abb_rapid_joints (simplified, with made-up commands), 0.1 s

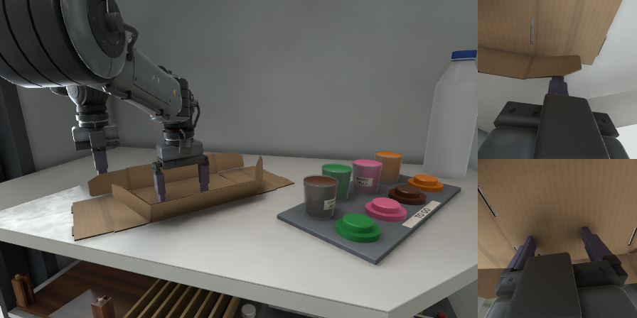R joints -5 11 -61 92 -9 -80 -27, 184 29 15, 0 0 -100, 99 13 0, 94. L joints -20 46 -80 119 34 -67 -31, 11 156 52, 0 0 -100, -99 -14 0, 0. Torso joints 757. Base. Camera 70 -589 265, 37 89 -27, 92 -39 -3
T_ROB_R: MoveAbsJ [-4.6,11.4,-61.4,92.4,-8.8,-79.9,-27.0], v10, fine, tool0;
T_ROB_R: g_MoveTo 94.0;
T_ROB_L: MoveAbsJ [-19.5,46.3,-80.2,119.0,34.1,-67.3,-30.9], v10, fine, tool0;
T_ROB_L: g_MoveTo 0.0;
Set_torso [756.6];
Set_base [0.0,0.0,0.0];

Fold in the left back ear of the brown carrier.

T_ROB_R: MoveAbsJ [-4.3,11.8,-62.2,91.0,-8.4,-78.5,-26.7], v80, fine, tool0;
T_ROB_L: MoveAbsJ [-14.5,42.2,-85.7,119.3,41.4,-72.2,-35.3], v300, fine, tool0;
T_ROB_L: g_MoveTo 0.2;
Set_torso [755.6];
Set_base [0.1,0.1,0.0];
